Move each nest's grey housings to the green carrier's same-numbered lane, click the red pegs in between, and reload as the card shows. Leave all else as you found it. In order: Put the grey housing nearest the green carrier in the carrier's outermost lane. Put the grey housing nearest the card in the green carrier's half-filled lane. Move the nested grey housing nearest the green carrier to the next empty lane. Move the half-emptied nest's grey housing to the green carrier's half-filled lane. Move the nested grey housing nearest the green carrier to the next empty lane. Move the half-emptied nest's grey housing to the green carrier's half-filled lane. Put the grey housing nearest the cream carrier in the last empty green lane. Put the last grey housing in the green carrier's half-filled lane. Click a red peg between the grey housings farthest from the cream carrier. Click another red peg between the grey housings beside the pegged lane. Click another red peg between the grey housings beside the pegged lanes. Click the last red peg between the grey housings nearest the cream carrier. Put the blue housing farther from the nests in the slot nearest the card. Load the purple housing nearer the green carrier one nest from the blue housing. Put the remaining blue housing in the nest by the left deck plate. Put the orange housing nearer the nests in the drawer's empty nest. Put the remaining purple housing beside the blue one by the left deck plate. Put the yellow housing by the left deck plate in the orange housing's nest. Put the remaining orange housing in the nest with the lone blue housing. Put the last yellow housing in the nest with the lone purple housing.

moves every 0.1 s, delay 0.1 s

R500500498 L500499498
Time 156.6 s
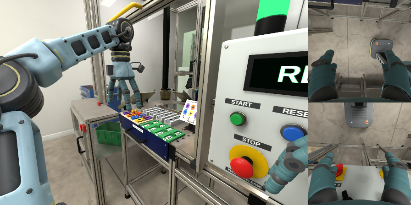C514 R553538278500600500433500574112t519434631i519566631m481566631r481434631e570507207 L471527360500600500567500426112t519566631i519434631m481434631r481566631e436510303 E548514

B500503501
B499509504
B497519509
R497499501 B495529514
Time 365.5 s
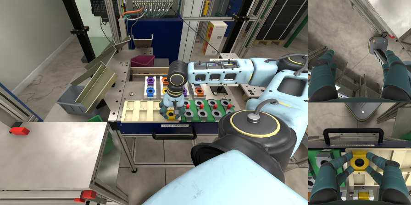C548 R518620340500600500400500500028t519478630i519522630m481522630r481478630e590552319 L365515205500600500575500567112t519566631i519434631m481434631r481566631e422497169 E458548

R501467500
R502465505
R504467511t500505499i500492498m500491498r500510498
R507477522t500506498i500490497m500490497r500511497
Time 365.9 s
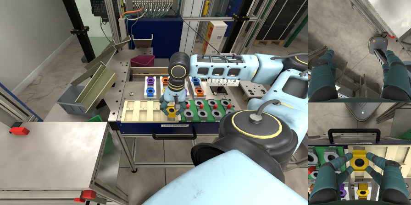C548 R518612341500600500400500500028t519478630i519522630m481522630r481478630e591551318 L365515205500600500575500567112t519566631i519434631m481434631r481566631e421497169 E458548

R511487531t500507498i500488496m500488496r500513496
R514495543
R518498553t500504499i500493498m500493498r500508498
R520499561t500505499i500492498m500492498r500509497
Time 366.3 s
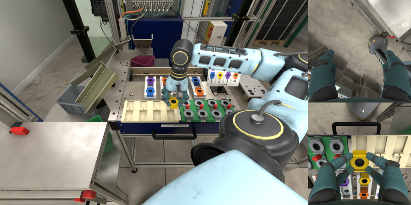C548 R521606349500600499400500500027t519478630i519522630m481522630r481478630e591550319 L365515205500600500575500567112t519566631i519434631m481434631r481566631e421497169 E458548

R522499566i500490497m500490497r500511496
R522500568t500507499i500488497m500488497r500512496
R523500568t500507498
R522500566
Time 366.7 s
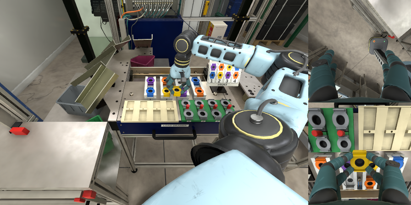C548 R527606369499600498400499500027t519478630i519522630m481522630r481478630e587552322 L365515205500600500575500567112t519566631i519434631m481434631r481566631e421497169 E458548

R521500562
R518504554
R515509545
R511513534
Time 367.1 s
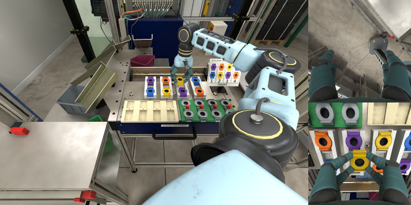C548 R533606388499600498400499500027t519479630i519522630m481522631r481478630e580555328 L365515205500600500575500567112t519566631i519434631m481434631r481566631e422497169 E458548

R508515523
R505511513
R503507506
hold
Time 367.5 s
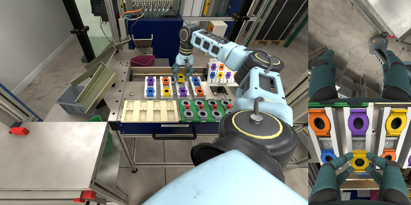C548 R536610397499600499400499500027t519479630i519522630m481522631r481478630e575558332 L365515205500600500575500567112t519566631i519434631m481434631r481566631e422497168 E458548

R501500500t499503499i500493498m500493498r500508498
hold
R500499499501501500500
hold
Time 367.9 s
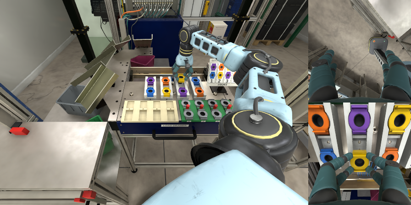C548 R537611398500600499400500500028t519478630i519522630m481522631r481478630e575558332 L365515205500600500575500567112t519566631i519434631m481434631r481566631e422497169 E458548

hold
hold
R501502499
R501505499
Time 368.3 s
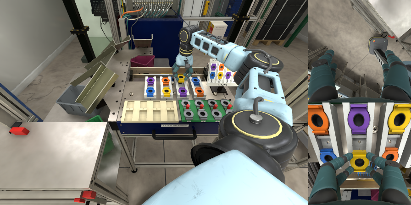C548 R537611398500600500400500501028t518478630i519522630m481522631r481478630e575558332 L365515205500600500575500567112t519566631i519434631m481434631r481566631e422497169 E458548

R501509499
R500510499
R500508498
hold
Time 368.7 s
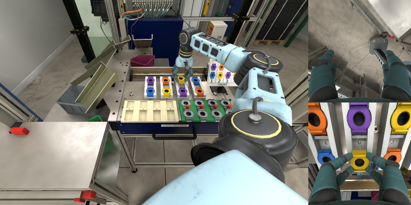C548 R537614398500600500400500501028t518478630i519522630m481522631r481478630e575558332 L365515205500600500575500567112t519566631i519434631m481434631r481566631e422497169 E458548

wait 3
Rt500502500i500497499m500496499r500504499
Rt499500500i500501500m500501500r500501500
Rt500498500i500502500m500502500r500498500
Rt500496500i500504500m500504500r500496500
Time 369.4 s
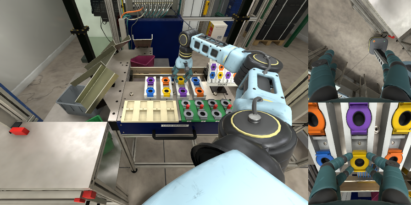C548 R537615398500600500400500501029t518478630i519522630m481522631r481478630e575558332 L365515205500600500575500567112t519566631i519434631m481434631r481566631e422497169 E458548

Rt500496500r500496500
Rm500503500
Ri500502500m500502500r500498500
Rm500502500
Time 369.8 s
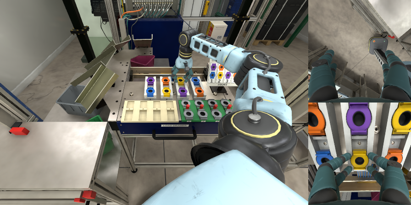C548 R537615398500600500400500501038t518473630i519527631m481527631r481473631e575558332 L365515205500600500575500567112t519566631i519434631m481434631r481566631e422497169 E458548

Rt500499500i500502500r500498500
hold
Rt500498500m500501500
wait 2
Rt500500501
hold
R500495499t500488500i500513500m500513500r500487500
R500488499t500481500i500520500m500520500r500480500
R500478499m500517500
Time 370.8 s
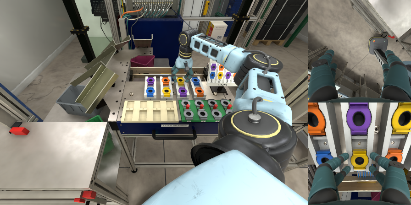C548 R537614398500600500400500501053t518465631i519534631m481534631r481466631e575558332 L365515205500600500575500567112t519566631i519434631m481434631r481566631e422497169 E458548

R500470499
R500466494i500504500r500496500
R498467486
R495468475
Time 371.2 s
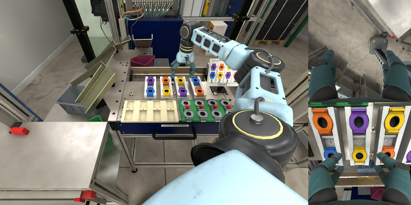C548 R537607398500600500400500501079t518452631i519547631m481547631r481453631e575557332 L365515205500600500575500567112t519566631i519434631m481434631r481566631e422497169 E458548

R493470466
R491471458
R490473453
R489475449
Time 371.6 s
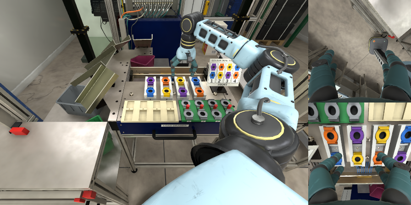C548 R535597389500600501400500501079t518452631i519548631m481547631r481452631e580554328 L365515205500600500575500567112t519566631i519434631m481434631r481566631e422497169 E458548

R489477445
R489479444
R489481444e516495486
R489484446e513497488
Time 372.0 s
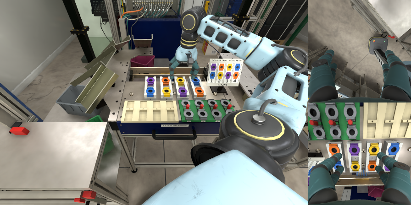C548 R531590374500600502400500501079t518452631i519548631m481547631r481452631e587551323 L365515205500600500575500567112t519566631i519434631m481434631r481566631e422497169 E458548

R490486449e510500490
R491490455
R492493460
R494496470
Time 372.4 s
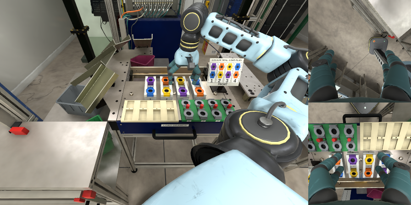C548 R527585358500600501400500501079t518452631i519548631m481547631r481452631e590550319 L365515205500600500575500567112t519566631i519434631m481434631r481566631e421497169 E458548

hold
R499499490
hold
hold
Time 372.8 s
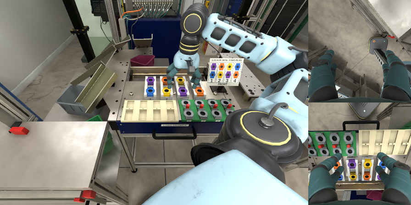C548 R526584351500600501400500501079t518452631i519548631m481547631r481452631e592550318 L365515205500600500575500567112t519566631i519434631m481434631r481566631e421497169 E458548

hold
hold
hold
hold
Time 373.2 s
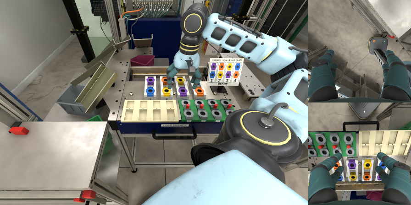C548 R526584351500600500400500501079t518452631i519548631m481547631r481452631e592550318 L365515205500600500575500567112t519566631i519434631m481434631r481566631e421497169 E458548

hold
hold
hold
hold
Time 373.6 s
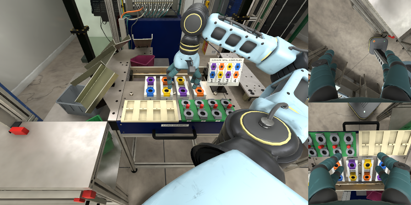C548 R526584351500600500400500501079t518452631i519548631m481547631r481452631e592550318 L365515205500600500575500567112t519566631i519434631m481434631r481566631e421497169 E458548

done
